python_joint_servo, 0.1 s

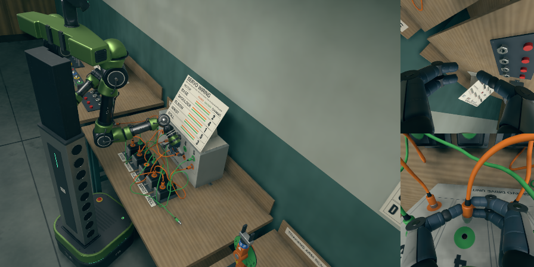R joints 33 -18 123 -44 -79 -106, 313 -475 165, 14 -21 -97, 26 95 -17, 10, tips 0 -14 127, 12 14 130, -12 13 130. L joints 5 -18 132 -34 -97 -51, 441 320 230, 66 10 -74, -52 77 -36, 30, tips 0 24 129, 12 -23 131, -12 -23 131. Torso joints 763. Base. Camera -805 -1293 1359, 69 42 -59, 59 -80 11
right.servo_j([0.570, -0.314, 2.152, -0.764, -1.382, -1.855])
right.gripper.move(0.010)
right.move_thumb(0.000, -0.014, 0.127)
right.move_index(0.012, 0.014, 0.130)
right.move_middle(-0.012, 0.013, 0.130)
left.servo_j([0.087, -0.310, 2.301, -0.597, -1.692, -0.884])
left.gripper.move(0.030)
left.move_thumb(0.000, 0.024, 0.129)
left.move_index(0.012, -0.023, 0.131)
left.move_middle(-0.012, -0.023, 0.131)
torso.move(0.763)
base.move(0.000, 0.000, 0.000)

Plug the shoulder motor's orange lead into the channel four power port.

right.servo_j([0.567, -0.317, 2.041, -0.786, -1.298, -1.770])
right.gripper.move(0.000)
right.move_thumb(0.000, 0.003, 0.116)
right.move_index(0.012, -0.002, 0.120)
right.move_middle(-0.012, -0.003, 0.120)
left.move_middle(-0.012, -0.023, 0.130)
